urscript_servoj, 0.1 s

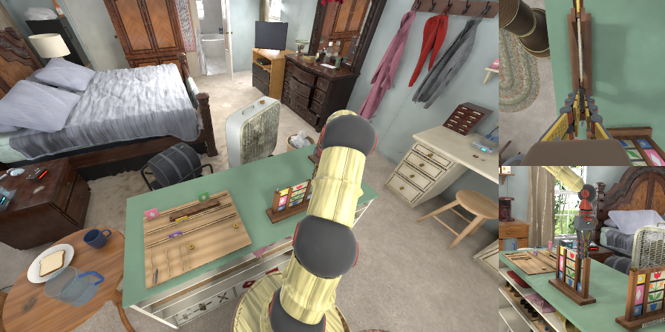R joints 60 22 27 76 0 55 -135, 350 -562 222, 0 0 -100, 96 -26 0, 8. Torso joints 297. Base. Camera 40 134 954, 56 -45 -69, -63 -78 0
servoj([1.0548, 0.3900, 0.4772, 1.3209, -0.0008, 0.9537, -2.3598])
rq_move(239)
set_torso([0.297])
set_base([0.000, 0.000, 0.0000])

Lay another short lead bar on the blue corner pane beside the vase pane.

servoj([1.0542, 0.4115, 0.5005, 1.3262, -0.0029, 0.9006, -2.3564])
rq_move(254)
set_base([0.000, 0.000, 0.0001])
